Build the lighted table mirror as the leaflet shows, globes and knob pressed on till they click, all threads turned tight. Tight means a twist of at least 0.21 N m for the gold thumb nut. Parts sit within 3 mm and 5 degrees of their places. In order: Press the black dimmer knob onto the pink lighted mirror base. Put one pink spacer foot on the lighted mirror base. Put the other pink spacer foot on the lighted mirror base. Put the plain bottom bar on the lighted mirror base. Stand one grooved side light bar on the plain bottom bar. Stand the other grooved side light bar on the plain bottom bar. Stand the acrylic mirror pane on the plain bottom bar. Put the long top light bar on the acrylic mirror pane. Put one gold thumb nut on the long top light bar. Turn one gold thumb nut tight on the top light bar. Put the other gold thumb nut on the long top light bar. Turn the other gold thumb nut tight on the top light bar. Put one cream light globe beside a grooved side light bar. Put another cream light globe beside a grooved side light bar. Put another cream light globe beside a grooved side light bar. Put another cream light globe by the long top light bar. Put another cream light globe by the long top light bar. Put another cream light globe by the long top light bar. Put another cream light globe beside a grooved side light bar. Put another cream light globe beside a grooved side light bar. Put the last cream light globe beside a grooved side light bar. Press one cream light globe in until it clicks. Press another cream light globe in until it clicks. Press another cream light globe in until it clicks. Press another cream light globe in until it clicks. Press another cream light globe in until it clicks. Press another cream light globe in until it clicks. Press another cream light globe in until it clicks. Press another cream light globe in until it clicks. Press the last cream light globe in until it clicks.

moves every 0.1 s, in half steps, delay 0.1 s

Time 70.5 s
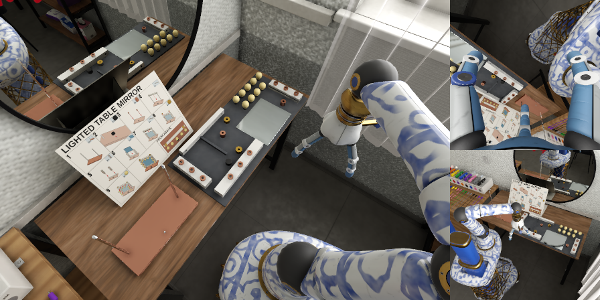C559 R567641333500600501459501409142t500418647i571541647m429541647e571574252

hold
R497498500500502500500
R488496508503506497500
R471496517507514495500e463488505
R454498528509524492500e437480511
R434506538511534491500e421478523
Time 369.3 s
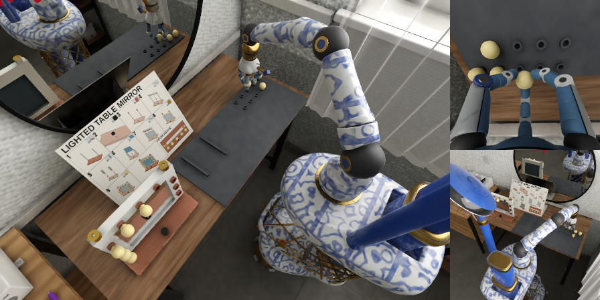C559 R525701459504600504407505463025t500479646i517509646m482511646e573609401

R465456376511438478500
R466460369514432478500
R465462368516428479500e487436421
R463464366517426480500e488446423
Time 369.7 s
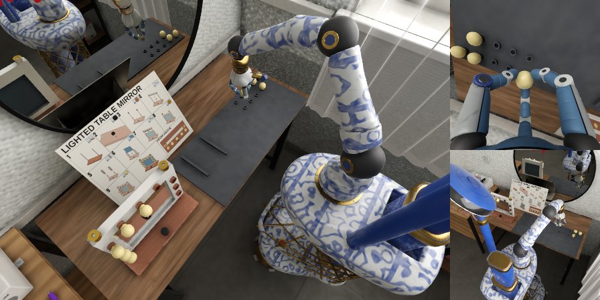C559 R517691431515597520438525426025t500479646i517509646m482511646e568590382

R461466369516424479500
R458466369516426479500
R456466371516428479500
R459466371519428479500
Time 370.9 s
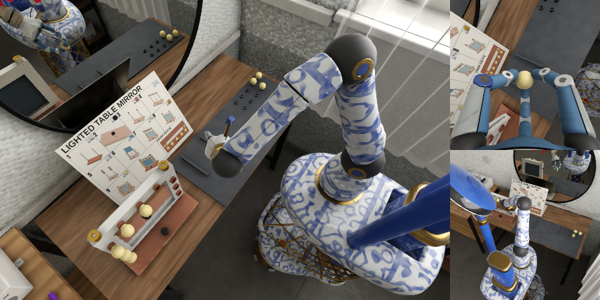C559 R491670356483570569570558458025t500479646i517510646m482511646e558579346

R449474388535438494500
R449476386535440496500
R449478383535440499500
R449480383536442502500e463526454
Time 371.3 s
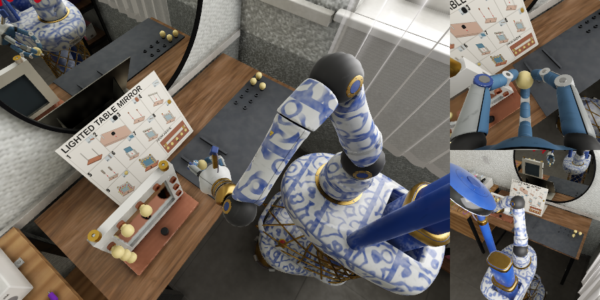C559 R480663332455553572581558508025t500479646i517510646m482511646e550582337

R449482391533446502500e466526460
R446486413530454502500e472524468
R444488443523464504500e480518480
R452494482513478503500e487512497
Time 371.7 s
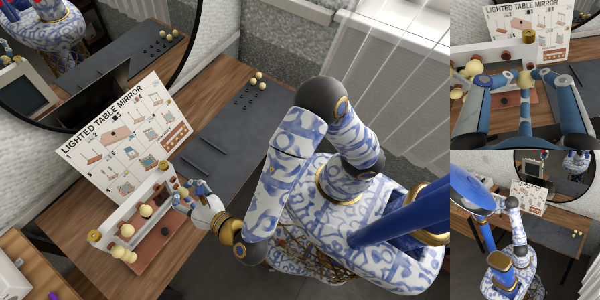C559 R468659309430536561570551550025t500479646i517510646m482511646e543588328

R464496511
R478498518
hold
hold
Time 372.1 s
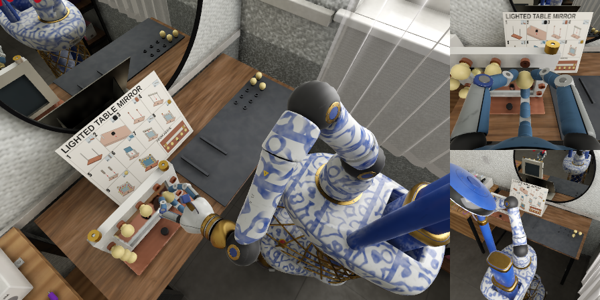C559 R460657307424532556564548560025t500479646i517510646m482511646e541589328

hold
hold
R492498509
R485496514
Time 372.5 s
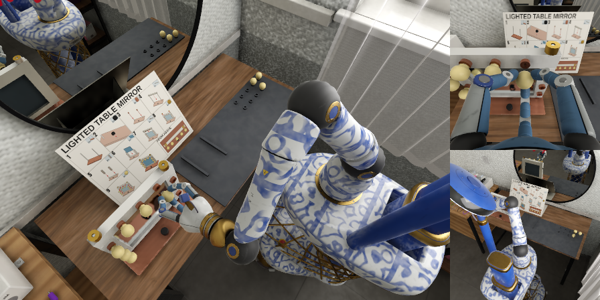C559 R460657308424532556564548560025t500479646i517510646m482511646e541589328

R485496514
R489498509
R495498506
R496498505
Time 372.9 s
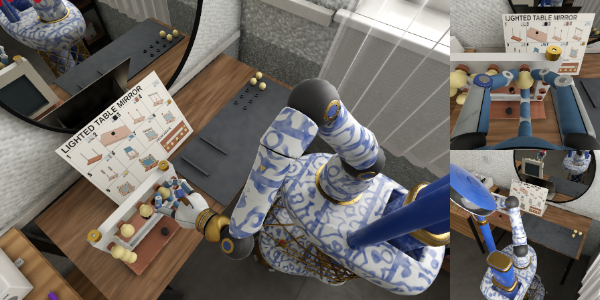C559 R457657310424532556564549560025t500479646i517510646m482511646e541589329

R497496503503500503500
R499498502508500507500
R500506500519498512500
R499510502535496515500
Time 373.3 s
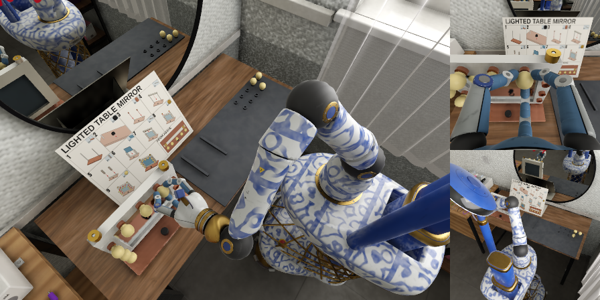C559 R457656310423528557563548561025t500479646i517510646m482511646e541590329

R499512502558492503500
R499512502580490488500e469540459
R497510503587492470500e478530467
R495506503585496458500e491516474
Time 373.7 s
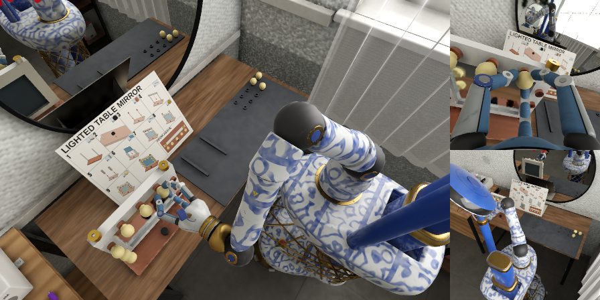C559 R456659311420501559559506580025t500479646i517510646m482511646e534598320

R495502503578500451500
R497500503566500452500
R497500503541500469500
R499500502516500488500
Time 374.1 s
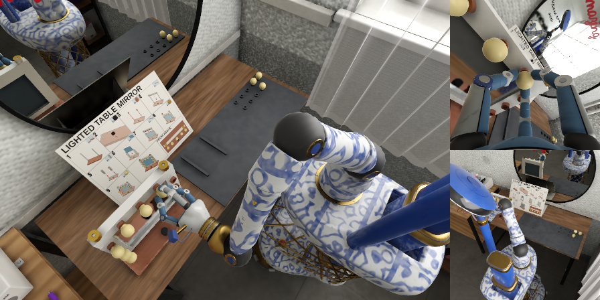C559 R456659311419498559554454571025t500479646i517510646m482511646e534598316

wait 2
Rt500507497i490494496m509495497
Rt500503499i497498499m503498499
Rt500499500i501500500m499500500
Rt500499500i501501500m499500500
Rt500498500i501501500m499501500
hold
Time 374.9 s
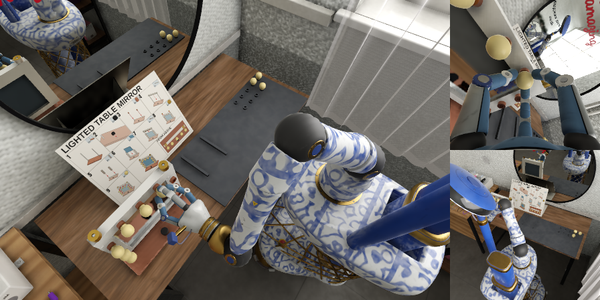C559 R456659311420498559553451569028t500478646i518511646m480512646e535598315

Rt500498500i502501500m498501500
Rt500494500i506503500m495503500
Rt500494500i507503500m495503500
Rm496502500
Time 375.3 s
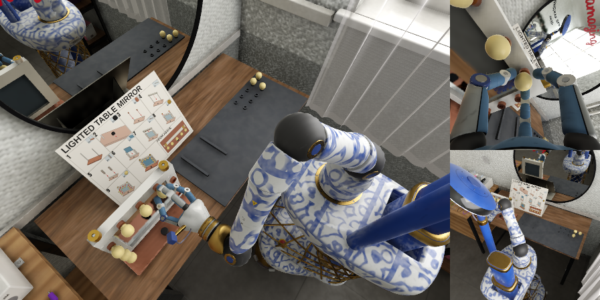C559 R456659311420498559553451569036t500473646i522513646m478513646e535598316

hold
Ri501501500
R503500500m499500500
R507500495
R514498491
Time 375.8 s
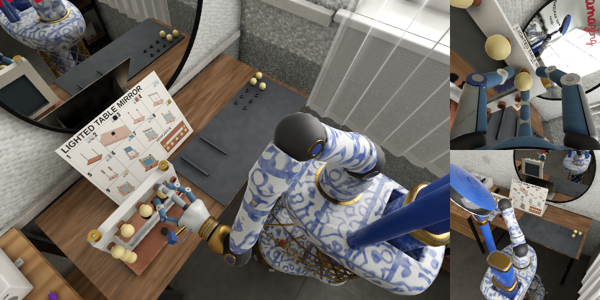C559 R456659311420498559553451570043t500471646i526515646m475515646e535598315

R520498486
R528498480t500502500i499499500m502499500
R537500474498500499500i496498499m504498499
R545498476496504499500t500501500i499499500m501499500e520488475
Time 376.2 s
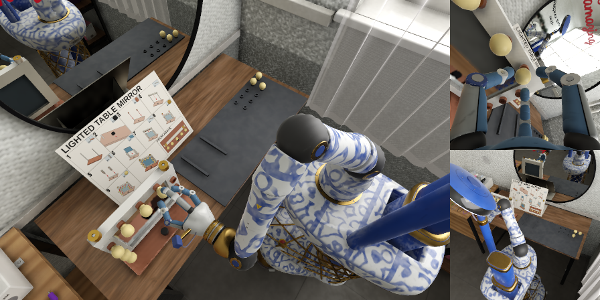C559 R461659307419498559552451570042t500471646i525515646m475514646e537597313

R552492508487514497500t500503500i496497499m504498499e529472491
R555486546476524494500t500500501i501500501m499500501
R552482586464534492500
R547482610457540491500
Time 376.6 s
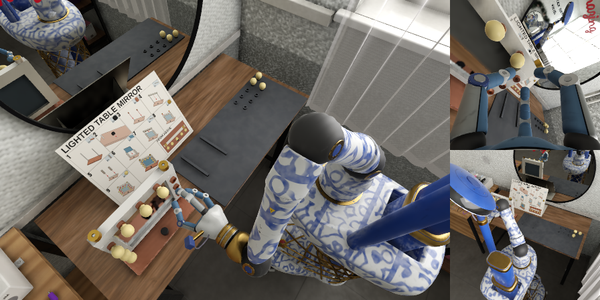C559 R472658312426508567559458569037t500473647i523513646m477513646e544589316

R546484620451544495500t500499500i501501500m499501500
R549486623449546498500
R551492617448546502500
R553498616447548506500
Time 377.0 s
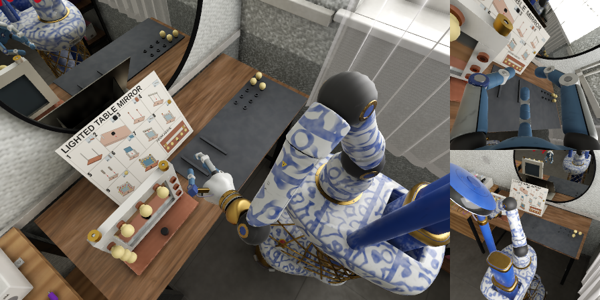C559 R482656337449536578577479560040t500472647i524514647m476514647e559577329

R554506614447550509500
R554510614448550513500
R553514616453552517500
R552518620457554521500
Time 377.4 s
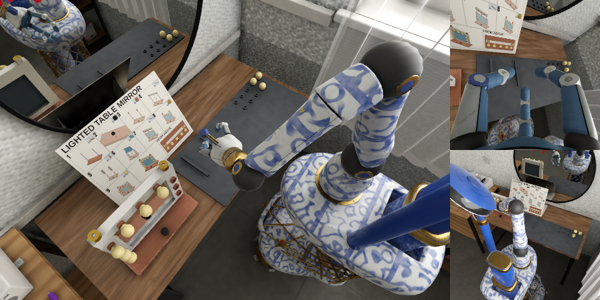C559 R493658358469559575593501538041t500472647i524514647m476514647e572572334

R549524623463556521500
R550526624467558519500
R549526623471562517500
R550526624473566516500
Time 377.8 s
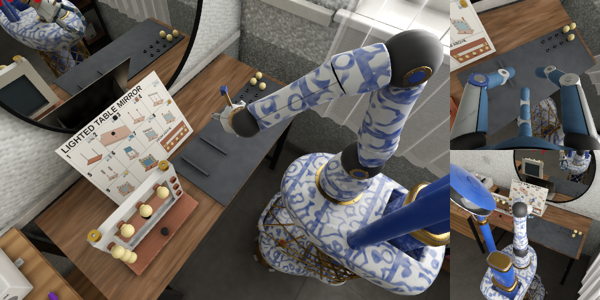C559 R504663383487576564598521496041t500472647i524514647m476514647e579571338

R550530622474570514500
R550532619475572513500
R551536617477572511500
R551538614478570513500
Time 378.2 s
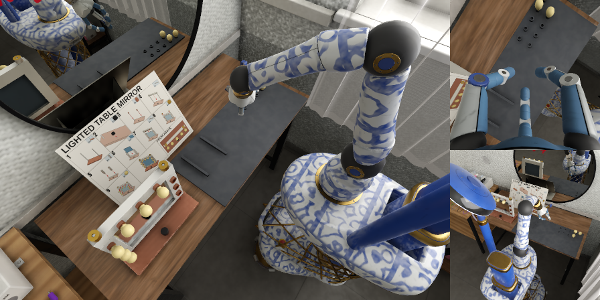C559 R516670408506587549580525445041t500472647i524514647m476514647e574573349

R551542614477570514500
R551544614477570514500
R553548616477568517500
R553552616480564520500
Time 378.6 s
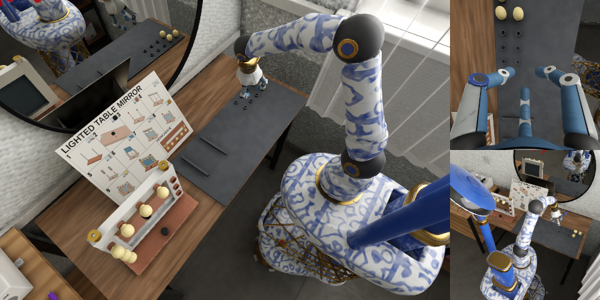C559 R528680435517596523534516407041t500472647i524514647m476514647e567584372

R554554614483560522500
R554556611486554522500
R550554597490546520500
R543552578494536519500
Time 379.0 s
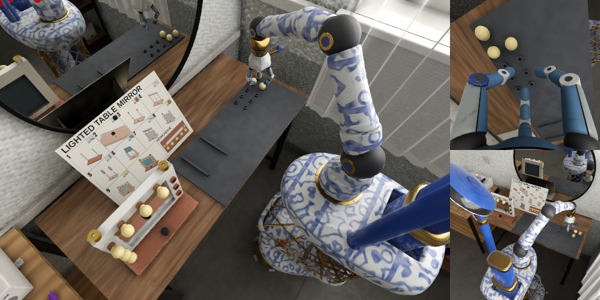C559 R540691458508600504491505401041t500472647i524514647m476514647e571599393

R529544549499522513500
R513536525500510506500
R502520507
hold
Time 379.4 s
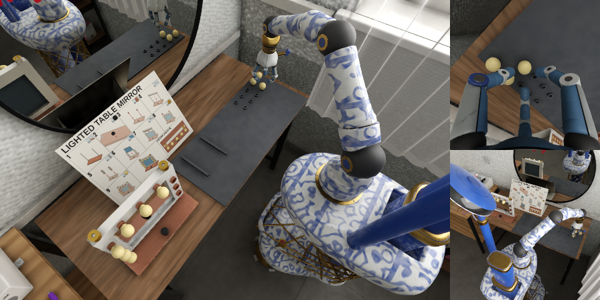C559 R545700467501600501476502403041t500472647i524514647m476514647e574605399

hold
hold
R498522499
R500544497502500501500
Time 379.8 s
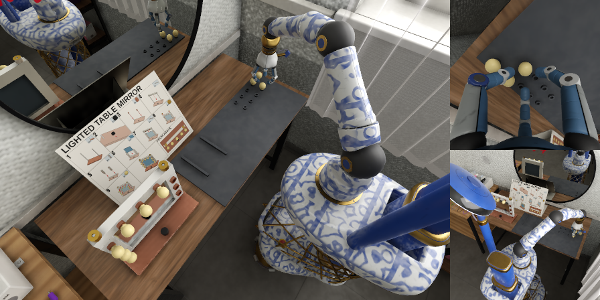C559 R545700467501600502476502403041t500472647i524514647m476514647e574605399

R501552498
R501540498
R501524498
R500508500
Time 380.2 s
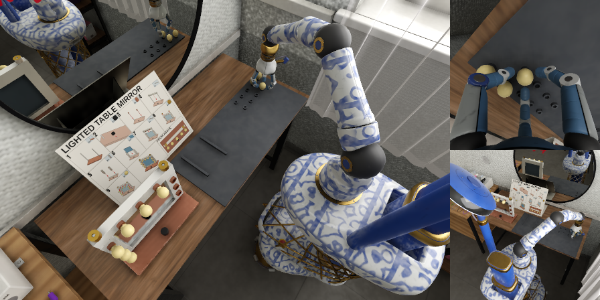C559 R545709467501600502476502403041t500472647i524514647m476514647e573608401

hold
Rt500504500i497499500m503498500
Rt500506500i493496500m507496500
Ri496497500m504497500
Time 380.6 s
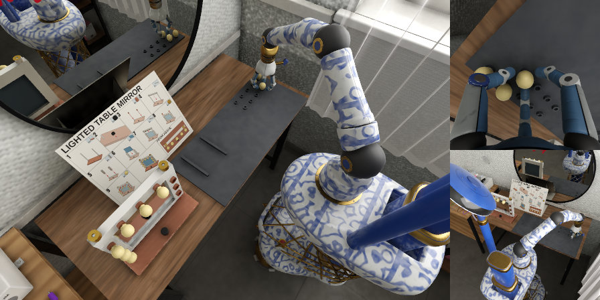C559 R545711467501600502477502403035t500475647i522513647m478513647e573609401

Rt500506500i496497500m505497500
Rt500501499i499499499m501499499
Rt500505498i494496497m506496497
Rt500509496i488493495m511493495
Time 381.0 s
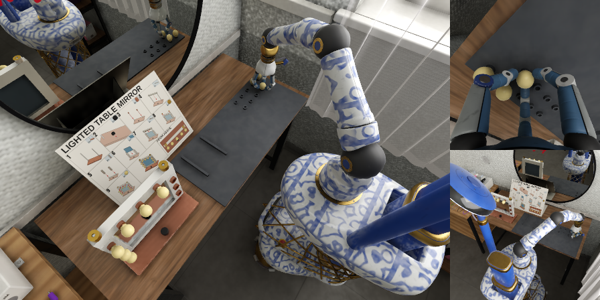C559 R545711467501600502477502403029t500478647i519511647m481511647e573609401

Rt500511495i486492493m514492493
Ri487493494m513493494
hold
hold
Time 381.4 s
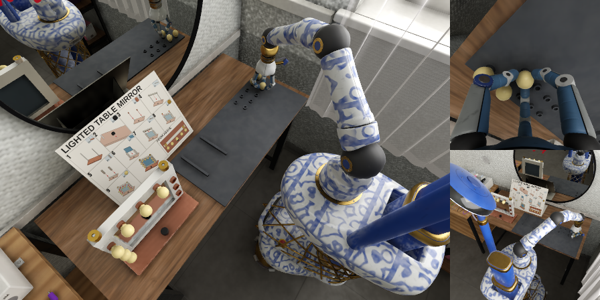C559 R545711467501600502477502403025t500480646i518510646m482510646e573609401

R500488500
R500474500m512492494
R498458499
R492450491500498497500
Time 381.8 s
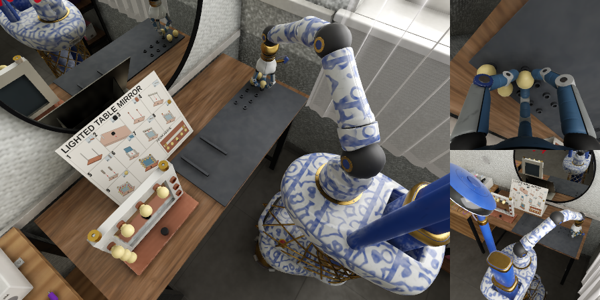C559 R545706467501600503476503403025t500480646i518510646m482510646e574606400

R471452461496490489500
R449462425496480478500
R433480398497472468500
R430498383499466462500
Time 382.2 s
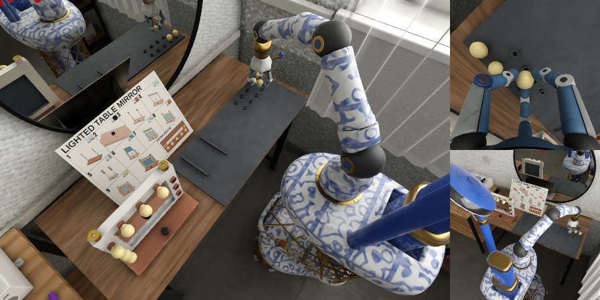C559 R536698453514599502489503401025t500480646i518510646m482510646e565600391

R431508375504462459500
R434510372510458458500
R438510371517456459500
R440508375523452462500
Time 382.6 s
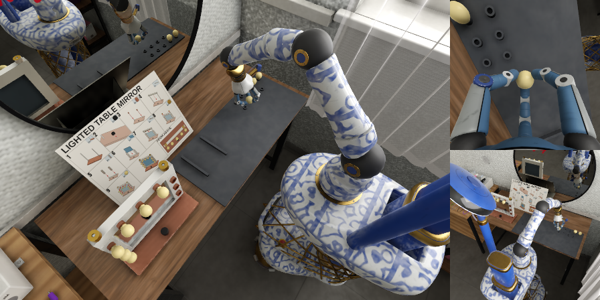C559 R524700431537592513515508401025t500480646i518510646m482510646e553598380

R443504380528448468500
R445502387529446473500
R448500390531446480500
R446498391533444484500
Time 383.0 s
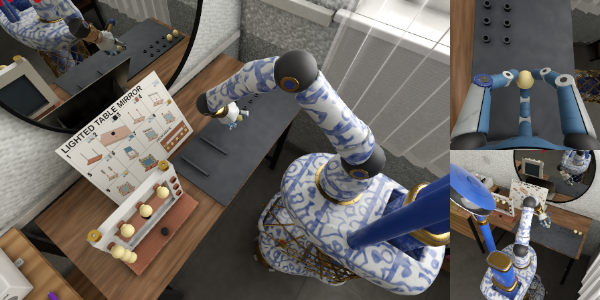C559 R511700407544577546552520417025t500480646i518510646m482510646e539597360

R445496393531444490500
R445496393529442494500
R448494390528442498500
R450494387527442503500
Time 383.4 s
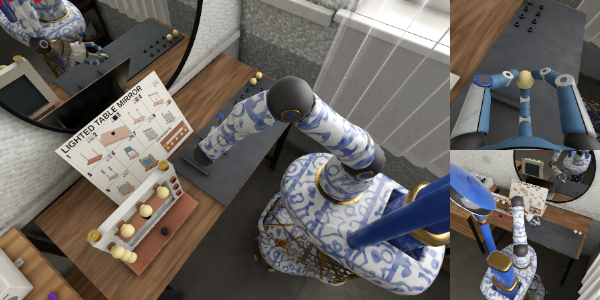C559 R497699382519558579584532456025t500480646i518510646m482510646e533598334

R452494385522442506500
R454494382520440507500
R458494378518440510500
R462496373515440510500
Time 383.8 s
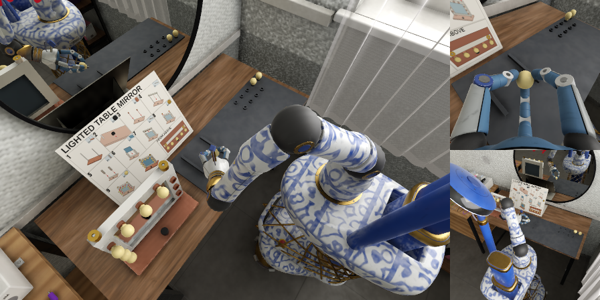C559 R486697357480545587591540500025t500480646i518510646m482510646e534598316

R468498370511440512500
R473500370508440512500
R476502373505440510500
R476504383503444508500
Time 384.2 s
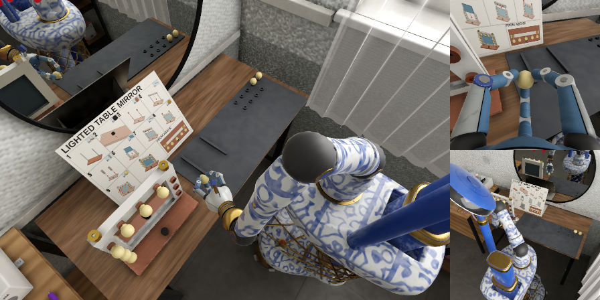C559 R479697329441537572579546541025t500480646i518510646m482510646e539599302

R469504411502452507500
R461504447500464506500
R461502487500480503500
R467500513499492502500
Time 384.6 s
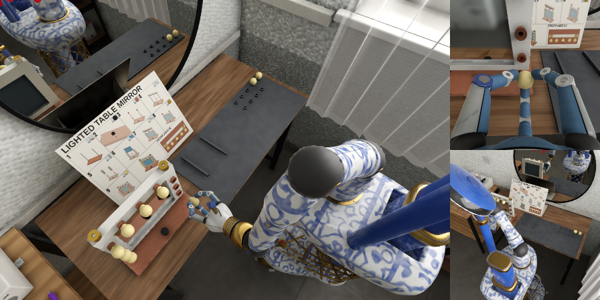C559 R472697315424533555564548560025t500480646i518510646m482510646e540601298

R480498517
hold
hold
hold
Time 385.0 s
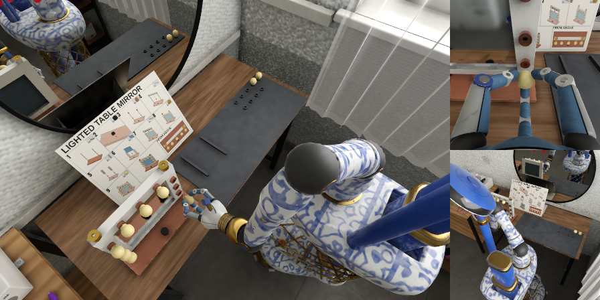C559 R469697318423533554563549561025t500480646i518510646m482510646e539601300

hold
hold
R491500508
R481500515
R482500514
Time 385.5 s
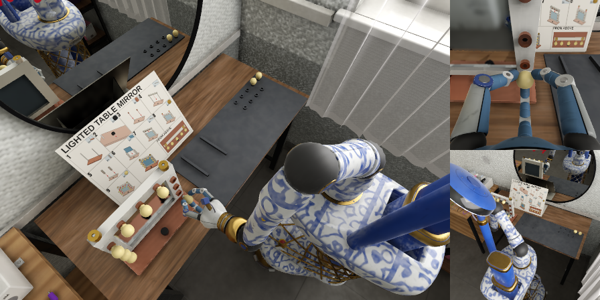C559 R467697319423533554563549560025t500480646i518510646m482510646e538601300

R489498509
R493496505
R495496503
R497496503503500503500
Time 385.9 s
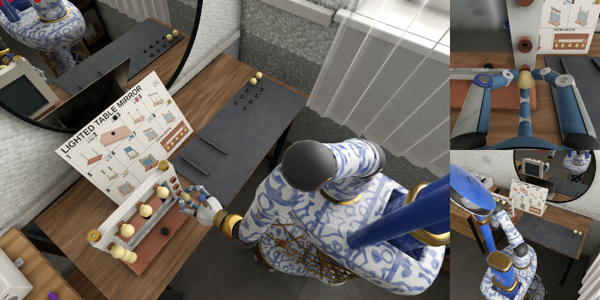C559 R465697320423533554563549560025t500480646i518510646m482510646e538601302

R499498502505500510500
R500504500507502522500
R500510500504504538500
R499514502487508558500
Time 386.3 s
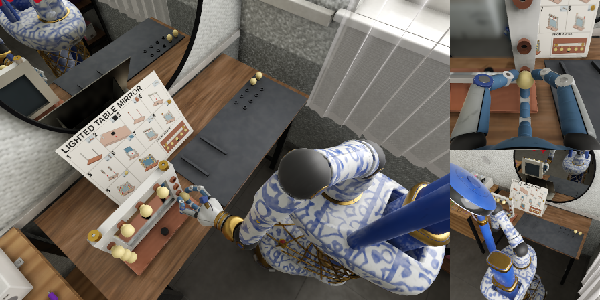C559 R465697321420523556558553561025t500480646i518510646m482510646e536605299

R497514503463510572500e465580477
R495510503444508573500e469562496
R496506505435504568500e475536510
R496502505430500561500
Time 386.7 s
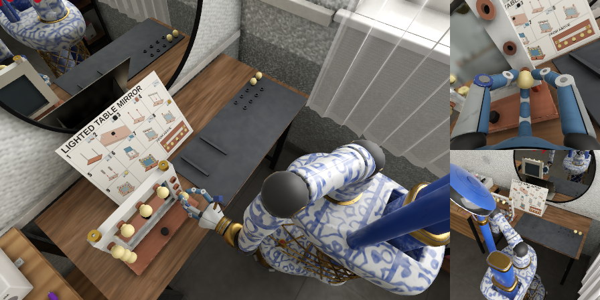C559 R464699321419501558527589537025t500480646i518510646m482510646e530619294

R497502503434500551500
R497500503457500531500
hold
Rt500509497i487492493
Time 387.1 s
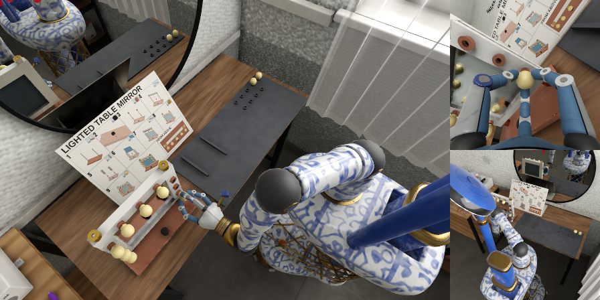C559 R464699321419498558498600500025t500480646i518510646m482510646e527622297

hold
R499500502t500507498i490494496m509494496
Rt500503499i497498499m503498499
R499500502498500499500t500500499i500501500m500501500
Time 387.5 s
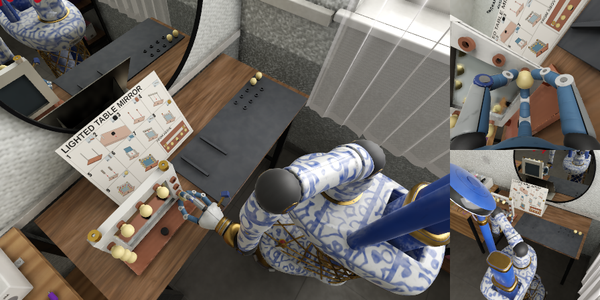C559 R464699321419498558497600500026t500479646i518510646m482510646e527622297

Rt500499499i501501500m499501500
Ri501501500m499501500
R499500502501500498500
Rt500498500i502501500m498501500
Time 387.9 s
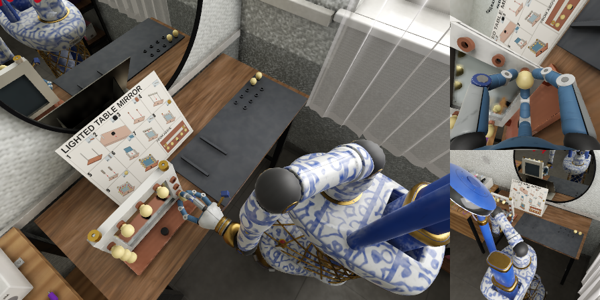C559 R463699321419499558498600499029t500478646i520511646m481511646e527622297

Rt500492501i506503500m493504500
Rm494503500
Ri504503500
hold
